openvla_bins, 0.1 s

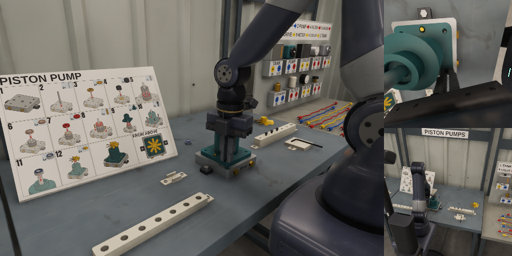R 93 77 659, -1 94 34, 82 21 -54, 8. Base. Camera 352, 1 -94 -34

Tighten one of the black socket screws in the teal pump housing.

128 128 128 128 106 120 54 128 128 128
